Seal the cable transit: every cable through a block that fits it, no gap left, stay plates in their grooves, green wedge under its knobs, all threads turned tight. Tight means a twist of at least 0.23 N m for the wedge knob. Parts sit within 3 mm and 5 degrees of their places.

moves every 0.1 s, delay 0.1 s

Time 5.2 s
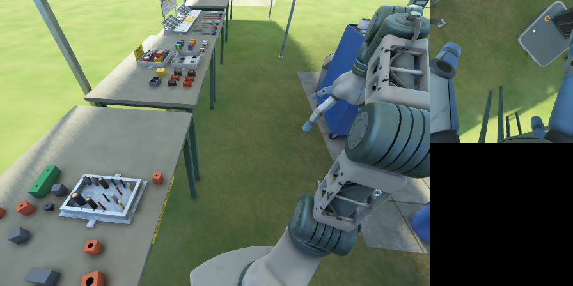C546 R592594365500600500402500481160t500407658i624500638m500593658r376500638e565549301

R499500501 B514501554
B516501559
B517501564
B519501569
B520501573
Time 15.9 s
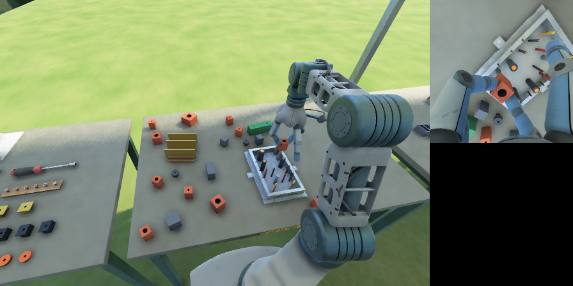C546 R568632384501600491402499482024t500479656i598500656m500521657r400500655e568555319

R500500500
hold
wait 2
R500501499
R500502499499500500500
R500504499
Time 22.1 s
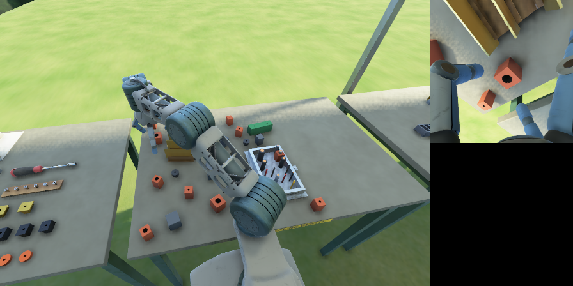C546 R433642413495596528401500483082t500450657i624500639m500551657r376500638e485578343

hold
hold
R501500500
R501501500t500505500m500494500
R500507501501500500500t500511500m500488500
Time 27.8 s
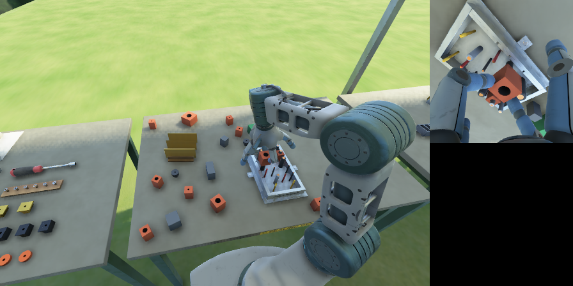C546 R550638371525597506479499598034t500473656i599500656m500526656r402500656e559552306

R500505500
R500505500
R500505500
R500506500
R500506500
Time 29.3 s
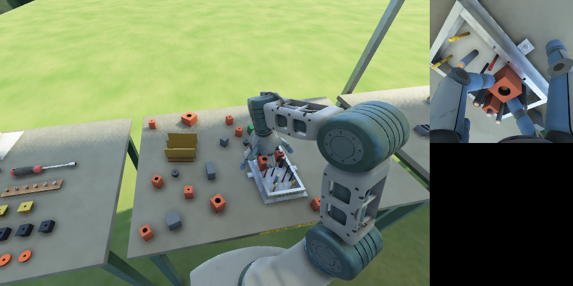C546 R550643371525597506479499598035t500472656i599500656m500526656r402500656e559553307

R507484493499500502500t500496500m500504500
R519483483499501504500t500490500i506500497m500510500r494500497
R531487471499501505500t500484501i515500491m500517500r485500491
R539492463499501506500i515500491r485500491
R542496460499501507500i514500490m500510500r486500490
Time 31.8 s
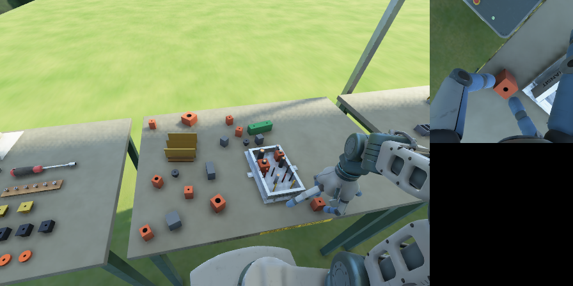C546 R592650330500600500484500599031t500477658i624500638m500527657r376500638e577549269

Rm500496500
R500499500t500505498i499500501m500495497r501500501
R500496500t500508496i494500505m500488494r504500503
R500490500t500512494i493500506m500482491r507500506
R499478501i493500506r507500506
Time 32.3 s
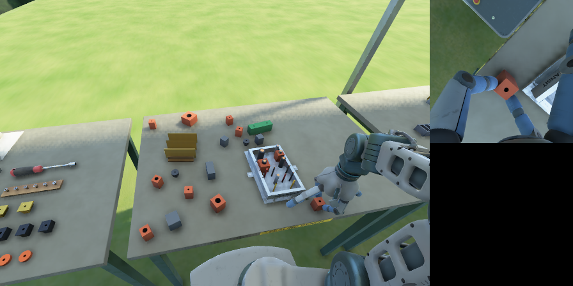C546 R592649330500600500484500599025t500479657i621500641m500523657r378500640e576549268

R497467504i493500505r507500505
R491461516500499500500i493500505r507500505
R483462529i493500505r507500505
R476475542i493500505r507500505
R472489548499499500500i493500505r507500505
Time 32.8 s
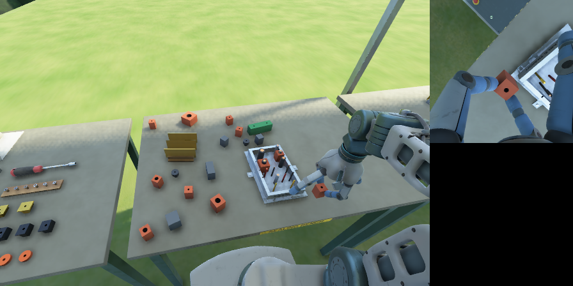C546 R587632338500600501483499599024t500480656i611500648m500523657r389500648e576549271

R473499546i493500504r507500504e502503543
R477503537i494500503r506500503
R486506521
R493507512501499501500i496500502r505500503
R498505505i495500502r506500503
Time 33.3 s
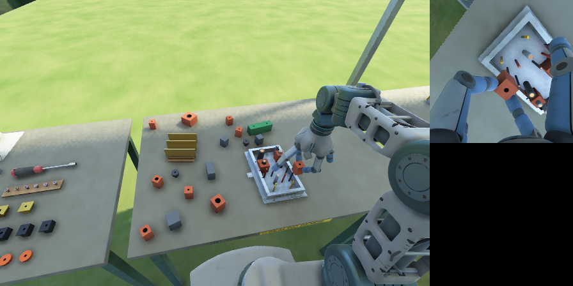C546 R576633356500600499482501598024t500480656i602500654m500523657r397500653e576550287

hold
Rr502500501
hold
hold
R500500499501500502500
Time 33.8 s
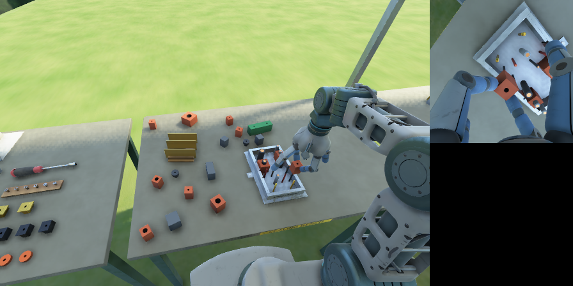C546 R576634357500600500482500598024t500480656i597500656m500523657r402500656e576551287

R499501498501501505500
R499502497501501505500
R500504498
R500505500
R500505500
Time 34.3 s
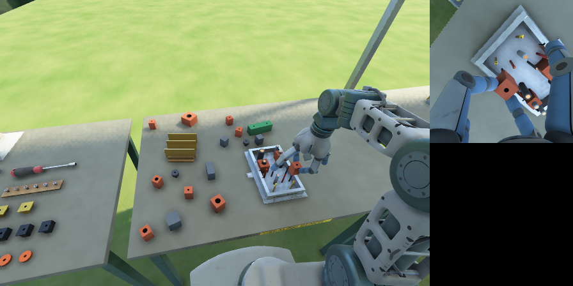C546 R576635356495600502483497598024t500480656i597500656m500523657r402500656e577551286

R500506500
R500506500
R500506500
R500505500
R500505500
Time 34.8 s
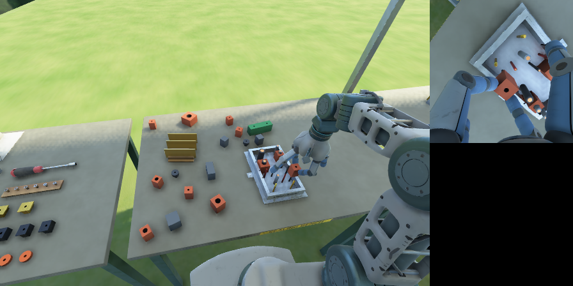C546 R576638356494600501482498598024t500480656i597500656m500523657r402500656e577551287

R500506500
R500506500
R500506500
R500506500
R500506500
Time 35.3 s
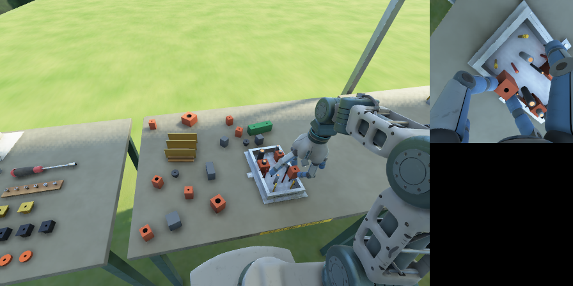C546 R576641356494600501483498598024t500480656i597500656m500523657r402500656e577551288

R500505500
R500505500
R499504500
hold
hold
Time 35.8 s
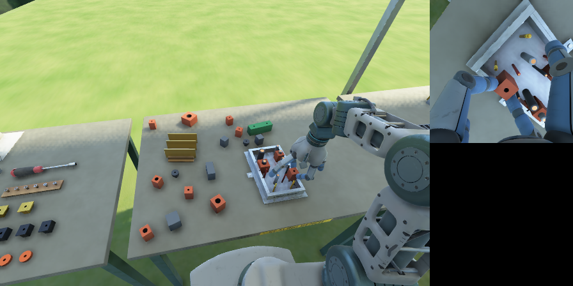C546 R576644356494600501483498598024t500480656i597500656m500523657r402500656e577551289

R500498500t500509496m500485493r501500500
R499496500t500504498m500493497
R496490499500499500500t500499500m500501500r499500500
R490484496500497500500t500497500m500503500r499500500
R474483490499495501500t500496500m500504500
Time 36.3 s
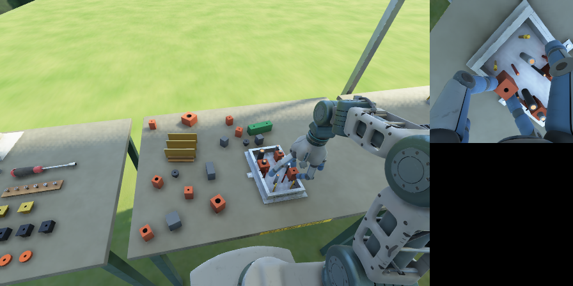C546 R574641356494600502482497598027t500478657i597500656m500524657r402500656e576551287

R458488485499493501500t500486500i510500495m500513500r491500495
R447494482499491500500t500475501i515500492m500524501r483500489
R442497481499490500500t500476501i519500489m500523501r482500488
R441499480499489501500i517500488m500516500r484500488
R441500480499489501500i513500490r489500492
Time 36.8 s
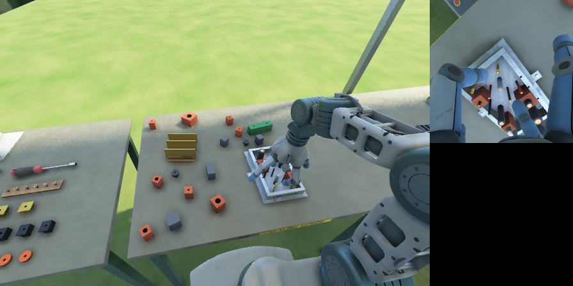C546 R550637347494600500467498594074t500453658i613500647m500546658r386500646e573549282

R441500480499490501500r493500494
R441500480499490501500t500499500i504500496
R441501480498489501500i502500498r498500498e486502514
R442503480498490501500
R449508482499491502500i501500499
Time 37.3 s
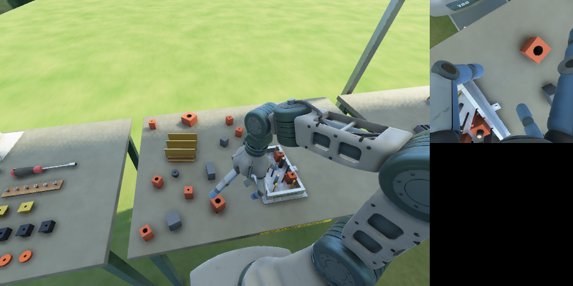C546 R519637337494600497450500587082t500449658i623500639m500551657r376500639e567549288

R459512487499492502500
R476513492499495501500
R489511497500497501500
R497507499
hold
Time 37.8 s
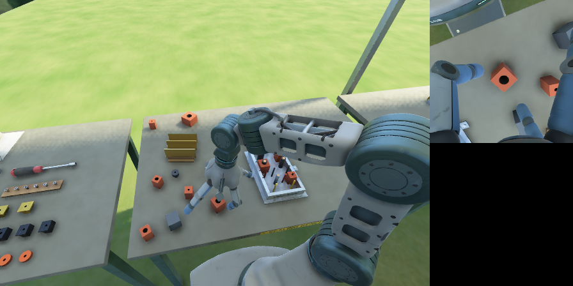C546 R505642332493600495441500581083t500449658i624500638m500551657r376500638e561550294

hold
hold
R501507500t500506500m500494500
R500515500500501500500t500512500m500488500
R499518500t500512500m500488500
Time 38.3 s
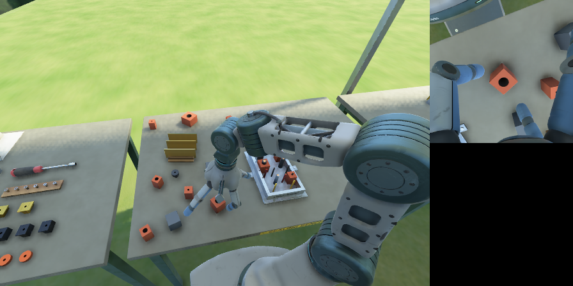C546 R505645332493600495442500581073t500455658i624500638m500547657r376500638e560550294

R499516500t500513500m500488500
R500512500t500513500m500488500
R500507500t500512500m500488500
Rt500506500m500493500
Rt500503500m500495500
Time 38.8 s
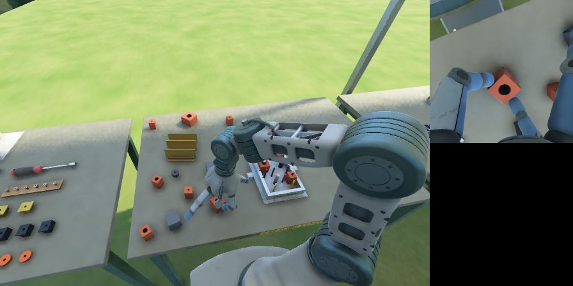C546 R504651332493600495442500582039t500472658i624500638m500530658r376500638e559551296

Rt500503499m500497499
R501499500t500508497i496500504m500490496r502500502
R501496500t500512495i493500506m500483493r506500505
R501489500500499500500r507500506
R502477502500496500500i493500505m500483493r507500506
R507466505500491500500i493500505r507500505
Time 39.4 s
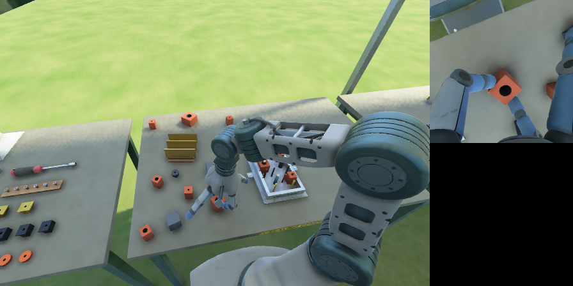C546 R505649331493600495442500581034t500475657i619500643m500528657r381500642e559551295

R522464515500484500500i493500505r507500505
R538469526500479499500i493500505m500484493r507500505
R548478533500476499500i493500505r507500505
R551487536500475499500i493500504r507500505
R553494537501475499500i493500504r505500503
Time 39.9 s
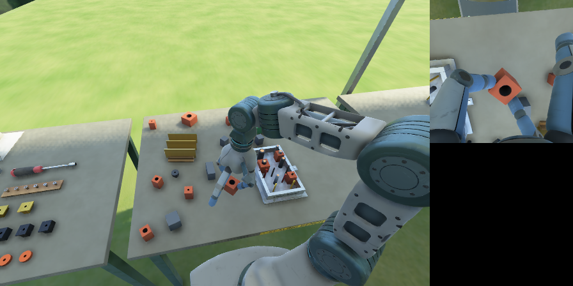C546 R521632343495600494418499557034t500475657i608500650m500528657r392500650e567549292

R554497538501475499500i494500504r501500501
R554499537500475499500i493500503r499500499
R554501537500475499500i496500502r500500499
R554501538500475499500i499500500r498500499e505509522
R553501537500476499500i498500501r499500499e506511525
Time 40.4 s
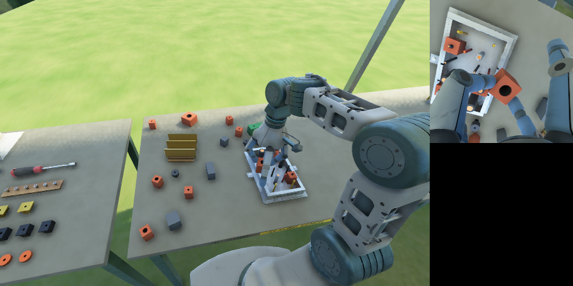C546 R546631360498600492402499519034t500475657i599500655m500528657r394500652e569551298

R547502532500479499500r503500501e506511524
R537504526500483499500r502500501
R523506517501489499500r503500502
R512508509501494499500r505500502
Rr503500502
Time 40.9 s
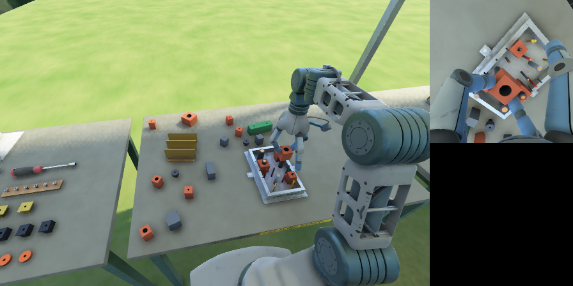C546 R568633375501600491401499484034t500475657i598500656m500528657r396500653e572556310

hold
Rr503500501
Rr501500500
hold
R500501500499500500500r502500501
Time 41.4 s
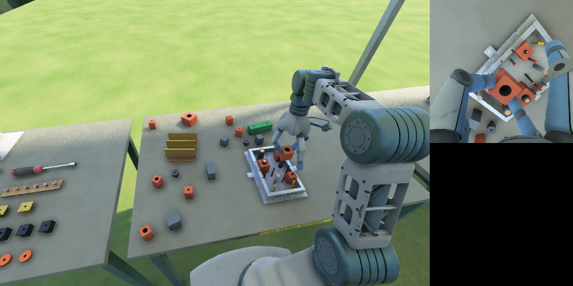C546 R569634376501600492402500483034t500475657i598500656m500528657r400500655e572556310

R500501501497502500500
R501502501
R501504501
R501505499
R500506500
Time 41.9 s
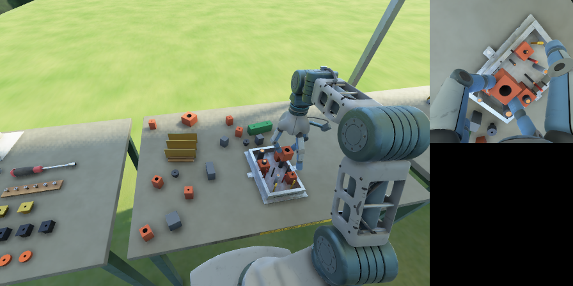C546 R569635376501599489401500484034t500475657i598500656m500528657r402500656e572556312

R499506501
R500506500
R501506500
R501506500m500483493r501500500
R500506500
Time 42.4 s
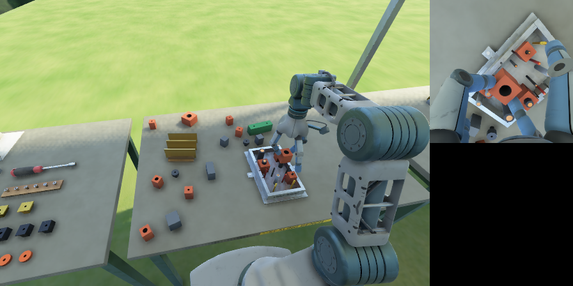C546 R569638376501599489401499484034t500475657i598500656m500528657r402500656e572557313

R500506500
R500505500
R501505500
R501506500
R500506500
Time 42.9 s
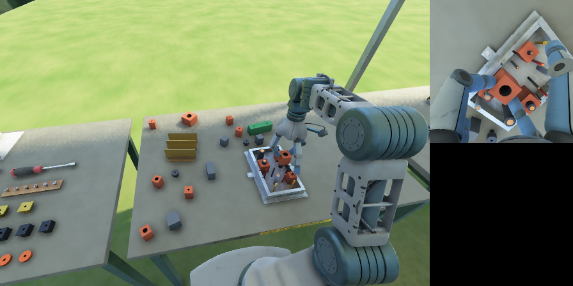C546 R569641376501599489401499484034t500475657i598500656m500528657r403500656e572557313

R500506500
R501506500
R501506500
R501506500
R501506500
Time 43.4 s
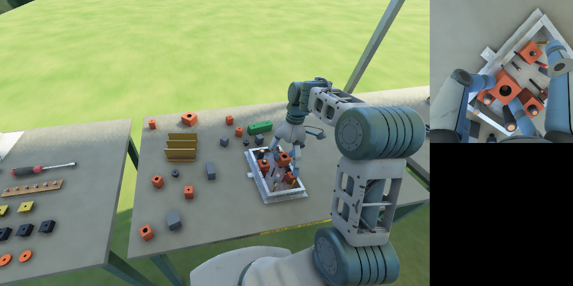C546 R569644376501599489401499484034t500475657i598500656m500528657r403500656e572558314

R501506500
R501506500
R501506500
R501505500
hold
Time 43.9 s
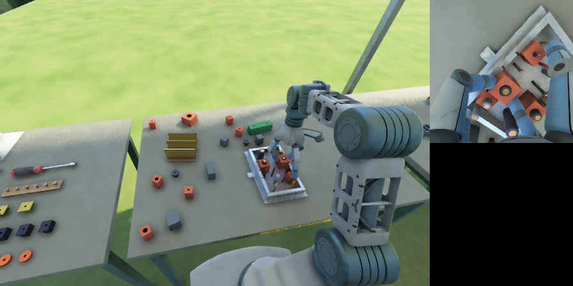C546 R569647376501599489401499484034t500475657i598500656m500528657r403500656e572559315

hold
hold
R501498500t500505498m500491497
R501495500t500499500m500499500
R500487500t500498500m500502500
R498480503500501499500t500496500m500504499
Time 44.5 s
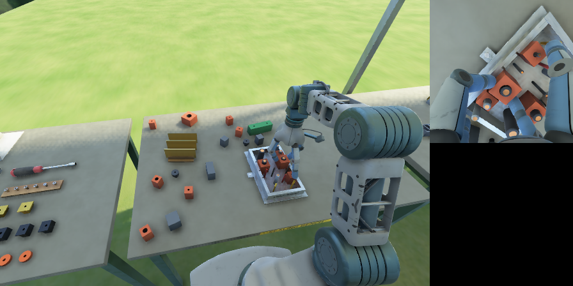C546 R569645376501599489401499485037t500474657i598500656m500530658r403500656e572558314

R487477515502506499500t500488500i508500496m500510499r492500496
R474479528503512498500t500481500i515500491m500516500r485500492
R464486539505515498500i518500488r485500491
R458493545506516498500t500491500i517500489m500508500r486500491e478513532
R456498547506516499500i513500490r486500490
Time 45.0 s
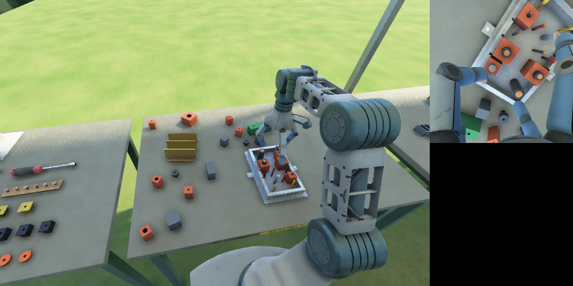C546 R556636391503600495400503505071t500455657i615500646m500545657r388500648e565560324

R456500547506517499500i508500494
R456501548507517500500i505500496r492500493
R457503547507516500500
R463507541506514500500
R470512533505512500500
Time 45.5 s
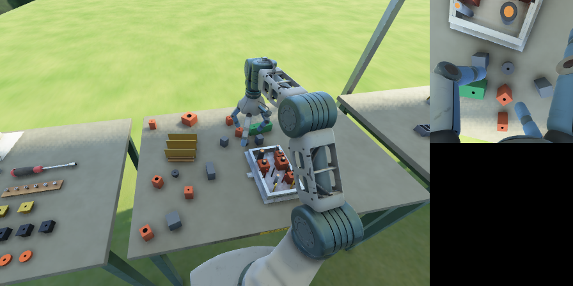C546 R533638415503600504406501534072t500454657i623500639m500546657r377500639e549569343

R483513520504508500500
R493512508503504500500
R499507502
hold
hold
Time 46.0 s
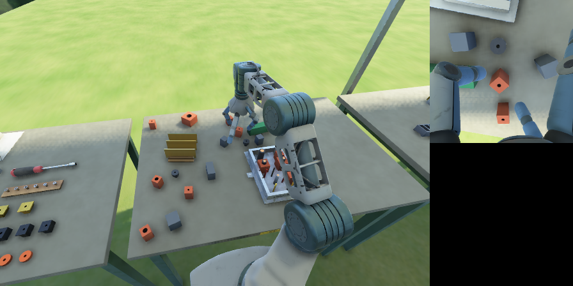C546 R529643421504600508409500541072t500454657i624500639m500546657r376500638e545572347

hold
R500507500t500506500m500494500
R500514501500499500500t500512500m500488500
R501518501t500512500m500488500
R501517501t500512500m500488500e503508501
R501512500t500512500m500488500
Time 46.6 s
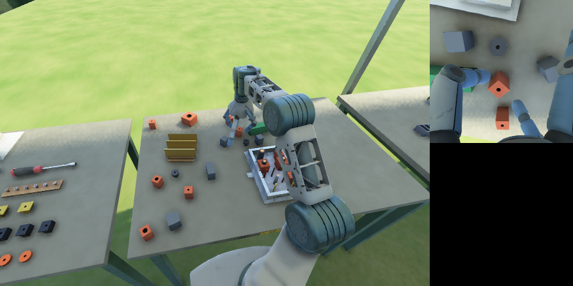C546 R529648421504600508409500540051t500466657i624500639m500535657r376500638e546574347

R500506500t500512500m500488500
Rt500501499m500497499
Rt500505498i499500501m500491497r501500501
Rt500501500i500500499m500498500r500500499
Rt500507498i499500501m500491497r501500501
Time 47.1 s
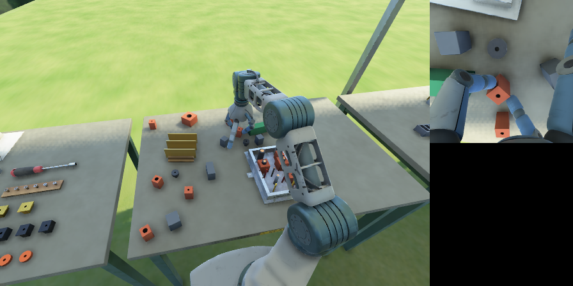C546 R529651421504600508409500541028t500477656i623500639m500523656r377500639e546575348

R500496500t500510496i495500504m500487494r505500504
R500490499t500512495i493500506m500483492r507500506
R501477497500504500500
R503466492500509500500t500510496i493500505r507500505
R507463476500516501500i493500505r507500505
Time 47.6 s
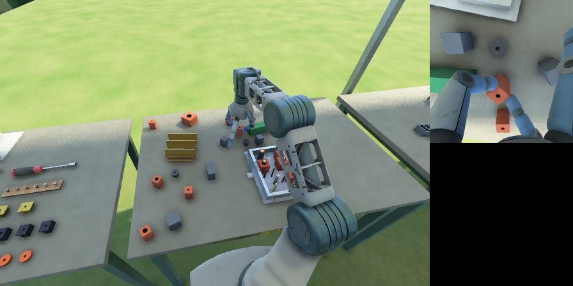C546 R529644420504600508410500544024t500479656i617500644m500522656r383500644e546571345

R512467458499522501500i493500505r507500505
R517476445499526500500i493500505r507500505e519477454
R518486440499526500500i493500505r507500505
R519495438499526500500i493500504r507500504
R520498438499526500500i494500503r507500504
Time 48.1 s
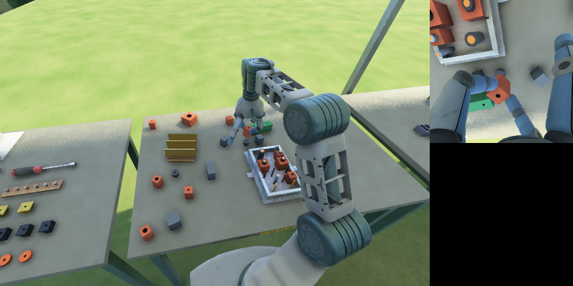C546 R536631396506600506435499576024t500479656i607500651m500522656r393500651e556559321

R519500438499526500500
R518501439499525500500i495500502r505500502
R516502445499522500500i495500502
R513503455499518500500
R508506472499512500500r502500501
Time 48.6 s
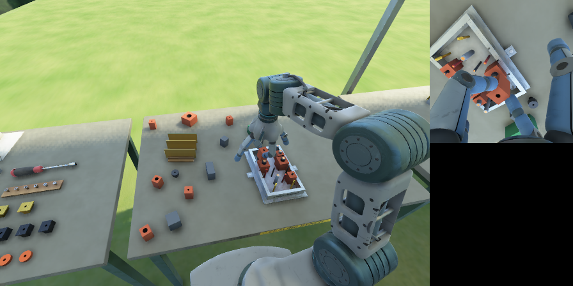C546 R546632366508600504474498596024t500479656i599500655m500522656r401500655e566552296

R504507486498507500500
R501505496
R500502499
hold
hold
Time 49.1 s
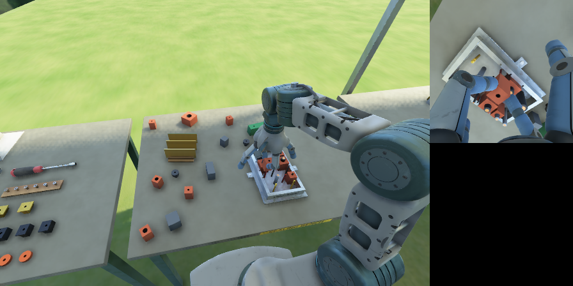C546 R547634360508600501482500598024t500479656i598500655m500522656r402500656e567551294

hold
R500500500500499499500
hold
R500502500500499499500
R501504500
R500506500
